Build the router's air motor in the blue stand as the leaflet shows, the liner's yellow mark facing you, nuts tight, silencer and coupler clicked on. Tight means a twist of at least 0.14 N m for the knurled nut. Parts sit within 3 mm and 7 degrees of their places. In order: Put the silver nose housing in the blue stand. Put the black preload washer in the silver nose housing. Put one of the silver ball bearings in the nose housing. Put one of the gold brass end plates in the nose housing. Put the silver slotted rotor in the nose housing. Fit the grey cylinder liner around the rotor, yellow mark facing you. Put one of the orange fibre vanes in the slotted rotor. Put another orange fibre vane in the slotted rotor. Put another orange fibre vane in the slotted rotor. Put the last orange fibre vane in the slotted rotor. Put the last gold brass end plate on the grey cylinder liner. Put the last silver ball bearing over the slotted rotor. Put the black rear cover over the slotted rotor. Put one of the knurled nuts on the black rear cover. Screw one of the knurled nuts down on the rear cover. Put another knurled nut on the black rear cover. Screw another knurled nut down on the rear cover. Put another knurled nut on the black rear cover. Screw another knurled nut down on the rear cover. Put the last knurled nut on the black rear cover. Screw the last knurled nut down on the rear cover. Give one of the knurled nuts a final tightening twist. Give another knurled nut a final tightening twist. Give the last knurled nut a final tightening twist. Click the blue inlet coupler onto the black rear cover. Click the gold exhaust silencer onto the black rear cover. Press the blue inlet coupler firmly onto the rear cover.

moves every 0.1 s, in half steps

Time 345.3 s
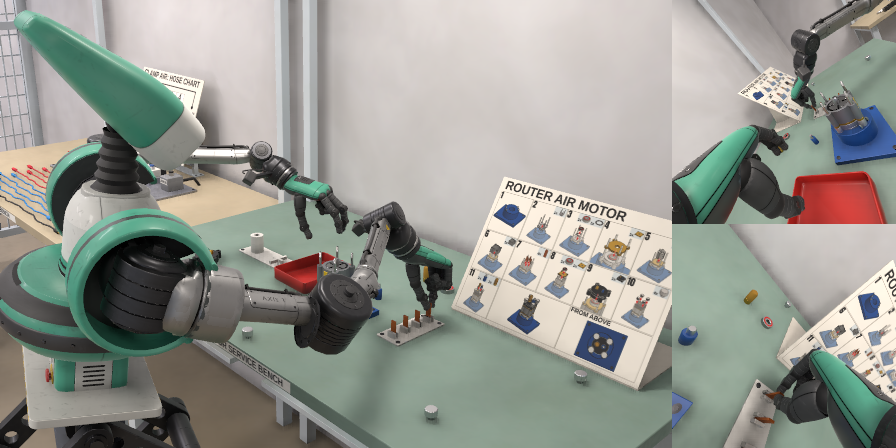C520 R547670596513598484578500562000t515540624i516554625m506544572r490540563l479539557e498633506 L493652647531594486414534537068t515495625i524412626m506412626r490460566l479461559e376610648

R500470498m500500497
R500480500
Rm500500497r500501498l500501499
hold
hold
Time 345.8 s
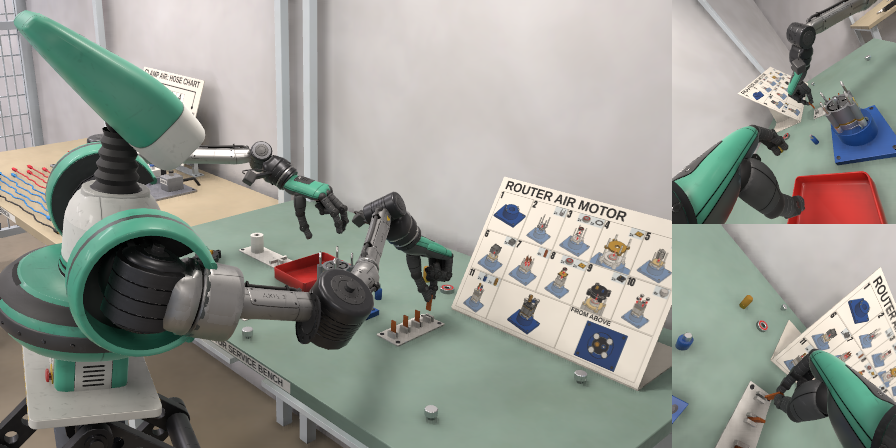C520 R547666596513598484578500562000t515540624i516554626m506544567r490541560l478540554e499631507 L493652647531594486414534537068t515495625i524412626m506412626r490460566l479461559e376610648

R492480500
R481456502e506482499
R460440507502500498500e508478502
R437434510
R416432514503502496500
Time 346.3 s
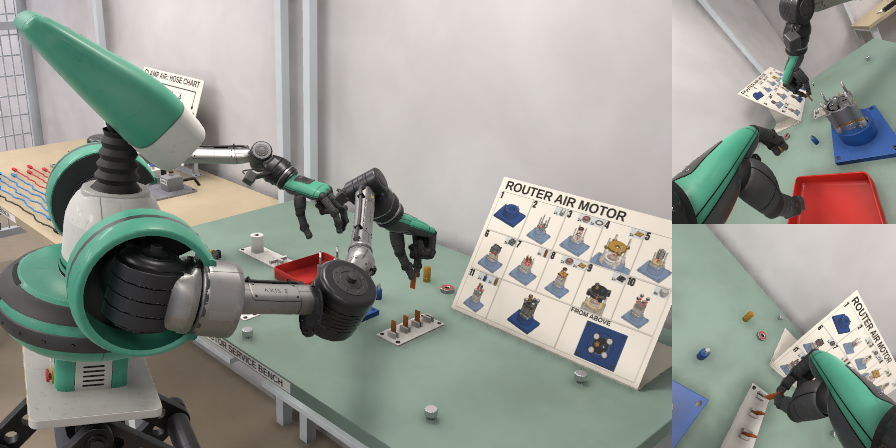C520 R536653598514598485578498562000t515540624i516554626m506544567r490541560l478540554e500627507 L493652647531594487414534537068t515495625i524412626m506412626r490460566l479461559e376610648

R403432516503502496500
R397434519503502496500
R397438519503502496500e495458527
R399448519503500496500e502434523
R408466515501500496500e498432522
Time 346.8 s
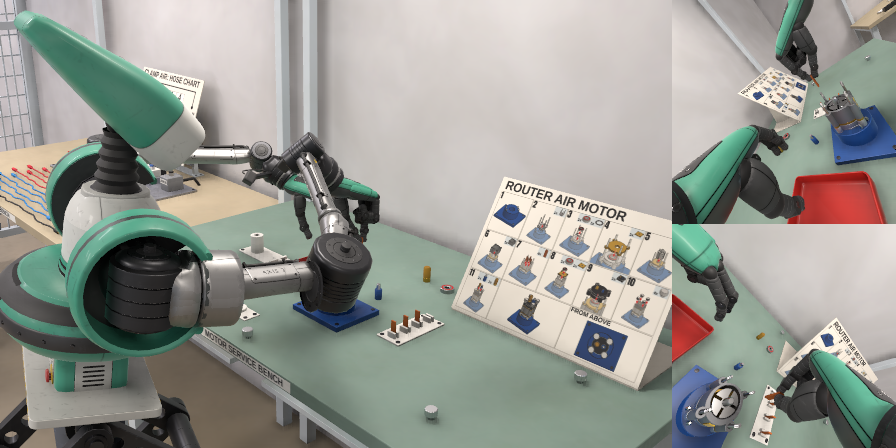C520 R509637603519598489578492561000t515540624i516554626m506544567r490541560l478540554e499618513 L493652647531594486414534537068t515495625i524412626m506412626r490460566l479461559e376610648

R435504510e498450512
R466534506e502468500
R489546502e505484495
R500538500e505488493
R502520498e503492494
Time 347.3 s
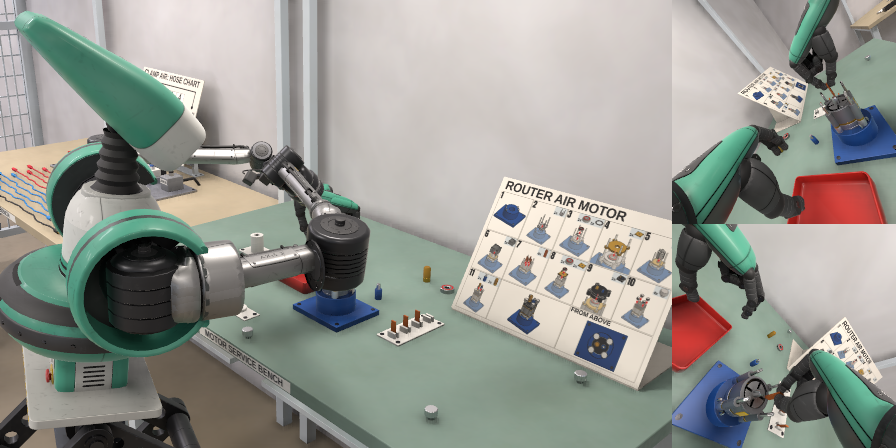C520 R502645604519597488579492561000t515540624i516554626m506544567r490541560l478540554e499610513 L493652647531594486414534537068t515495625i524412626m506412626r490460566l479461559e376610648

Rt502506498r500501499l500501499
hold
R498500500
hold
hold
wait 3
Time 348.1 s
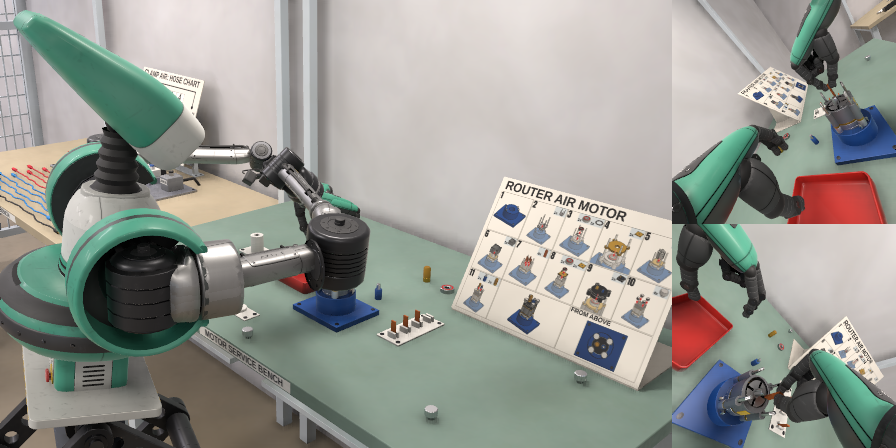C520 R502645604519597488579492561000t515540624i516554626m506544567r490542559l478541553e499610513 L493652647531594486414534537068t515495625i524412626m506412626r490460566l479461559e376610648

R498500502502502500500e500494502
R497502504502504500500e500490502
Re500492502
hold
hold
hold
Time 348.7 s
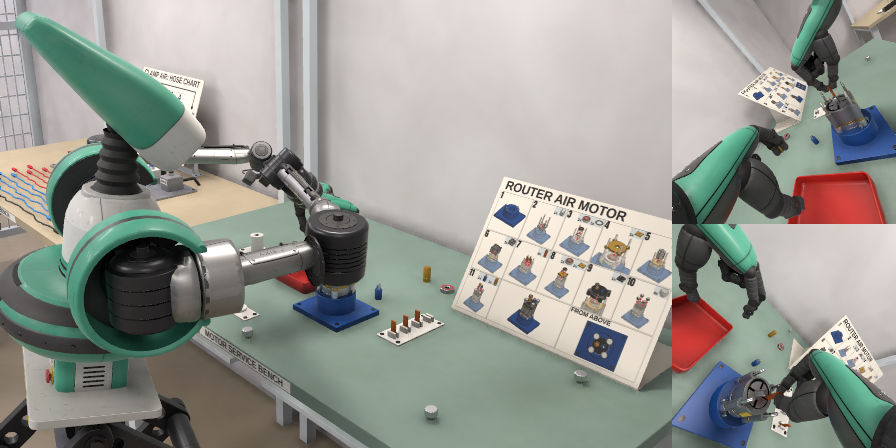C520 R501646605519598489580492560000t515540624i516554626m506544567r490542559l478541553e499608513 L493652647531594487414534537068t515495625i524412626m506412626r490460566l479461559e376611648

hold
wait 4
R498502500
R498504500500500498500e500488498
R498506500e500482498
R500504500e501486496
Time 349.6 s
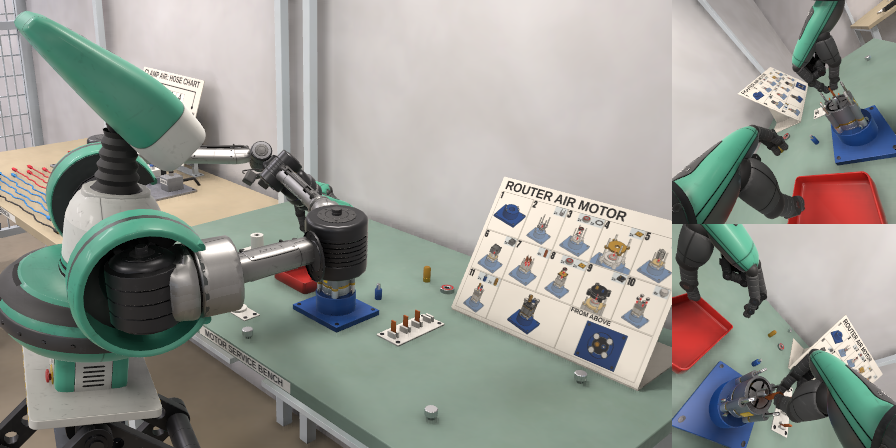C520 R501647605519597489580491560000t515540624i517554626m506544567r490542559l478541553e499606513 L493652647531594487414534537068t515495625i524412626m506412626r490460566l479461559e376610648

R500504500e500494498
R500504500
hold
hold
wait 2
R498510500
